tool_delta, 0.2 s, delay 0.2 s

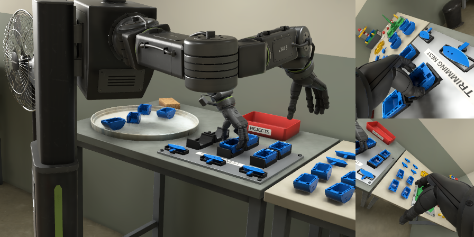R 313 302 1170, 0 100 0, 73 0 69, 81, tips 13 -10 103, 18 89 104, 3 90 105, -11 90 102, -24 88 86. L 198 510 1534, -6 100 5, -78 -8 62, 41, tips 13 -11 104, 20 -65 105, 5 -64 105, -9 -35 47, -18 -35 43. Base. Camera 553, 1 27 96, 100 -4 0

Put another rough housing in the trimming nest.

R500500500t500500500 L500503507507500500499t500501500i500499500m500499500r500501500l500500500 B500500500
